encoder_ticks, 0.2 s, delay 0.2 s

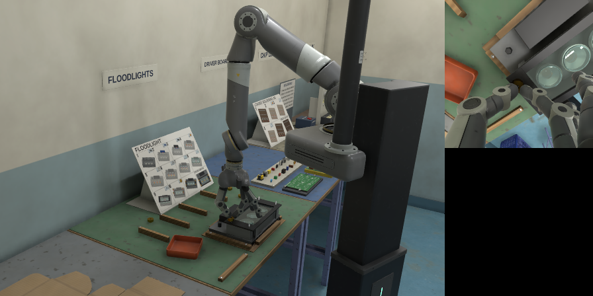R joints -28 52 7 131 73 -7 71, 350 201 115, 0 -1 -100, -31 -95 0, 1, tips 0 -13 176, 30 95 176, 0 12 179, -30 96 176. Torso joints 989. Base. Camera -789 1114 830, 76 -57 -31, -59 -81 4
1730,2634,2124,3534,2877,1972,2853,1,0,-13,176,30,95,176,0,12,179,-30,96,176,989,0,0,2048

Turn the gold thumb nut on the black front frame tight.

1833,2651,2225,3529,3020,1883,3291,0,0,5,167,30,94,176,0,-18,163,-30,95,177,988,0,0,2048
